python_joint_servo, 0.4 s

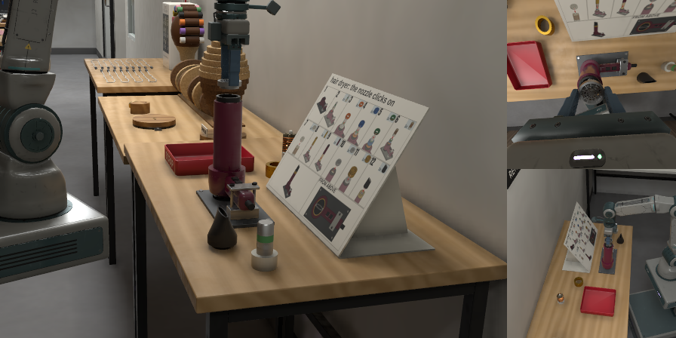R joints -3 4 -25 102 2 74 -1, 441 -145 268, 0 0 -100, -36 -93 0, 48. Torso joints 424. Base. Camera -388 -1275 471, 60 75 -27, 79 -62 3
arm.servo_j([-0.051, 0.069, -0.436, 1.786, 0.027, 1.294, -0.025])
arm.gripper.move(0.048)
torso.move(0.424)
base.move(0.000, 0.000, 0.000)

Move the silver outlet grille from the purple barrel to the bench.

arm.servo_j([0.078, 0.137, -0.512, 1.743, 0.066, 1.282, -0.237])
arm.gripper.move(0.044)
